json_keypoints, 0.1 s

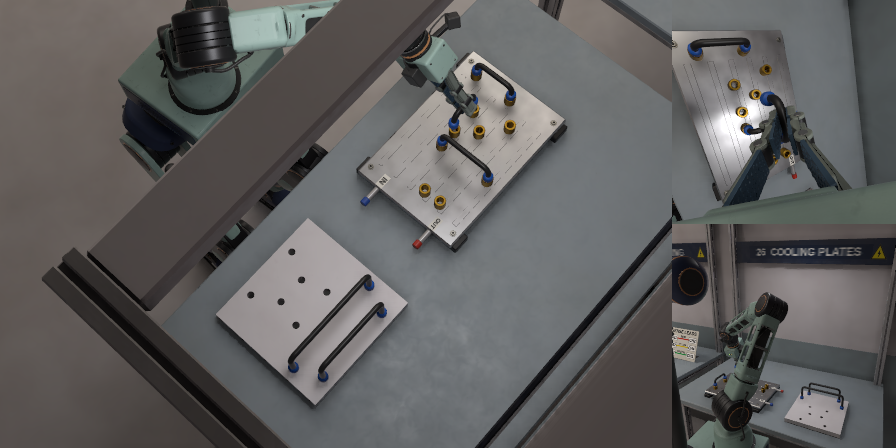R 496 242 178, 54 12 -83, 84 -1 54, 9. Base. Camera 931 -532 1982, -25 23 -94, 78 62 -6
{"arm": {"points": [431.5, 227.5, 277.8, 483.8, 242.5, 169.9, 508.4, 242.1, 185.8]}, "base": [0.0, 0.0, 0.000]}

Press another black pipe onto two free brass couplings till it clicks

{"arm": {"points": [416.6, 252.8, 238.7, 474.6, 267.8, 134.3, 491.3, 266.9, 145.3]}, "base": [0.2, 0.0, 0.000]}
